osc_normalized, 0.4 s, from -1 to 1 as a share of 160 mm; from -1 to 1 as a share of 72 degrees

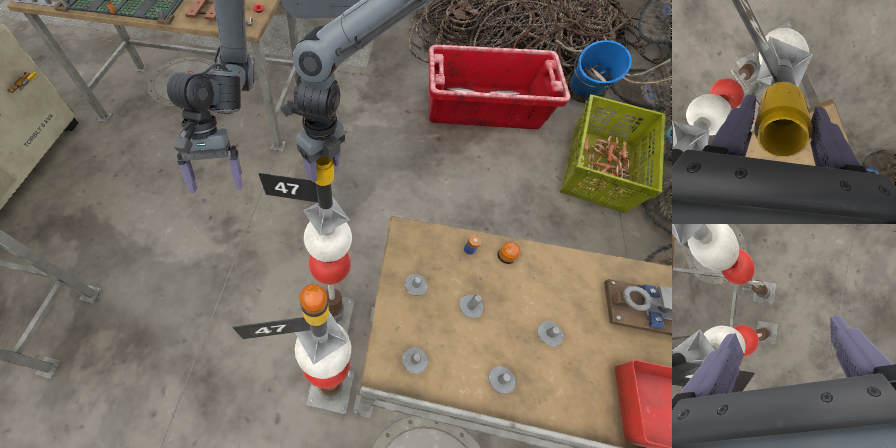R 410 -300 1110, 43 4 -90, 10 -100 0, 94. L 364 -54 1111, 0 0 -100, -66 76 0, 59. Base. Camera 932 -14 1808, -51 -1 -86, 0 100 -1

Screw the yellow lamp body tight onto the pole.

[0.000, 0.000, 0.000, 0.000, 0.000, 0.000, -1.00, 0.001, -0.001, 0.002, 0.000, 0.000, 0.664, -0.25, 0.000, 0.000, 0.000]
